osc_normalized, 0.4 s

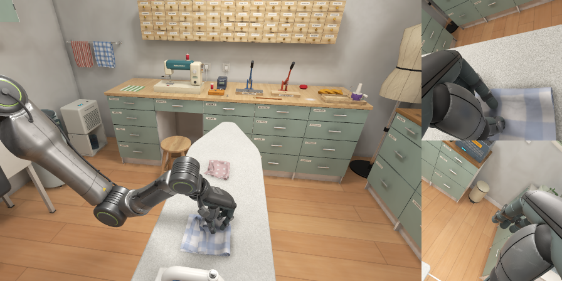R 708 44 1567, 0 0 -100, 100 0 0, 114, tips 18 -13 147, 25 124 148, 5 125 149, -15 125 145, -33 123 122. L 652 295 899, -7 -5 -100, -82 -57 9, 5, tips 18 -39 148, 19 -71 149, 7 -52 88, -12 -48 79, -26 -47 71. Camera 686 -169 1469, -11 87 -48, 99 14 1

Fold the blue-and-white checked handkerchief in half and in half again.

[0.000, 0.000, 0.000, 0.000, 0.000, 0.000, -1.00, 0.000, 0.000, 0.000, 0.000, 0.000, 0.000, 0.000, 0.000, 0.000, 0.000, 0.000, 0.000, 0.000, 0.000, 0.000, -0.052, -0.034, -0.009, 0.023, -0.046, 0.002, 0.59, 0.000, 0.071, -0.001, -0.006, -0.105, -0.003, 0.000, 0.000, 0.000, 0.000, 0.000, 0.000, 0.000, 0.000, 0.000]
